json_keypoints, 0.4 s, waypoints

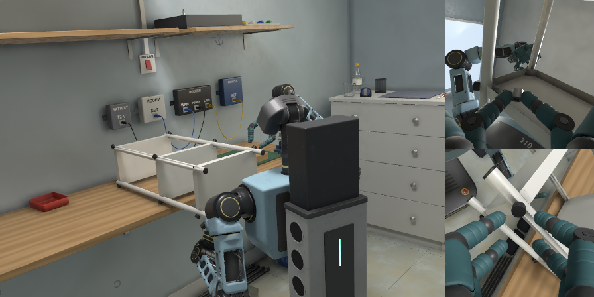R 324 -40 999, -12 66 -74, 49 69 54, 29, tips 18 -23 131, 19 23 131, -19 23 131, -19 -22 131. L 333 99 796, 21 -61 76, -2 78 63, 112, tips 19 92 115, 19 -92 115, -19 -16 133, -19 9 131. Base. Camera -997 732 1346, 88 -42 -23, -45 -89 -8
{"right": {"points": [338.2, -119.0, 1087.6, 312.2, -56.7, 985.4, 336.3, -22.8, 1011.8], "thumb": [18.5, -22.6, 131.2], "index": [18.6, 22.9, 131.4], "middle": [-18.6, 22.8, 131.4], "ring": [-18.6, -22.4, 131.1]}, "left": {"points": [308.6, 172.2, 704.2, 331.9, 150.2, 837.3, 334.5, 47.6, 754.7], "thumb": [19.0, 92.3, 115.0], "index": [18.6, -91.6, 115.2], "middle": [-18.6, -15.6, 132.9], "ring": [-18.6, 8.5, 130.6]}, "base": [0.0, 0.0, 0.000]}

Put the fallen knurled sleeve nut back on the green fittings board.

{"right": {"points": [338.2, -118.9, 1087.7, 312.2, -56.7, 985.3, 336.4, -22.7, 1011.8], "thumb": [18.5, -23.0, 131.2], "index": [18.6, 23.8, 131.4], "middle": [-18.6, 22.8, 131.5], "ring": [-18.6, -22.3, 131.0]}, "left": {"points": [304.4, 188.7, 789.5, 315.9, 171.6, 924.9, 336.3, 68.1, 846.0], "index": [18.6, -91.8, 115.0], "middle": [-18.6, -2.1, 127.9], "ring": [-18.6, -4.1, 125.0]}, "base": [0.0, 0.1, 0.000]}
